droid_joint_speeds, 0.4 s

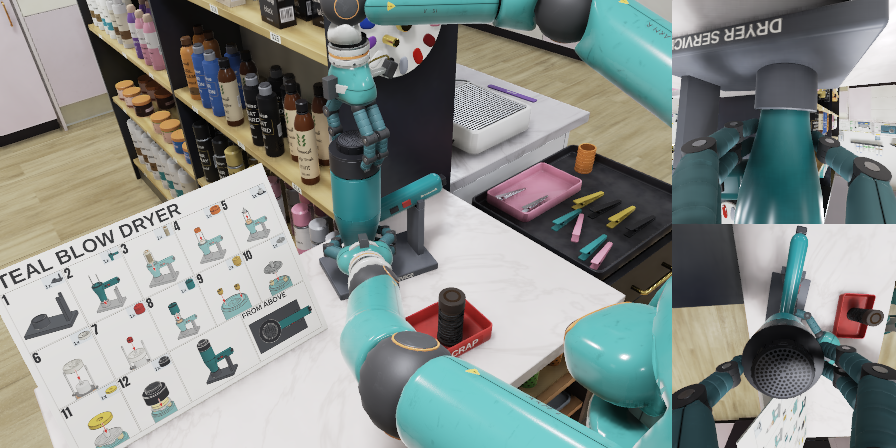R joints 106 64 -86 68 -74 92 54, 567 -313 271, 1 0 -100, -88 47 -1, 75, tips 0 -48 145, 12 45 147, -12 44 147. L joints 91 -4 -102 43 -40 -10 52, 571 -313 84, 50 -80 -34, 85 53 1, 51, tips 0 34 145, 12 -32 147, -12 -36 147. Torso joints 477. Base. Camera 197 410 735, 40 -69 -60, -89 -45 -8

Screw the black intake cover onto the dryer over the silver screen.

[0.09, 0.00, -0.17, -0.02, 0.10, -0.07, 2.18, 0.52, 0.000, 0.000, 0.000, 0.000, 0.000, 0.000, 0.000, 0.000, 0.000, 0.01, 0.00, -0.01, 0.00, 0.01, 0.00, 0.00, 0.72, 0.000, 0.000, 0.000, 0.000, 0.000, 0.000, 0.000, 0.000, 0.000, 0.000, 0.000, 0.000, 0.000]
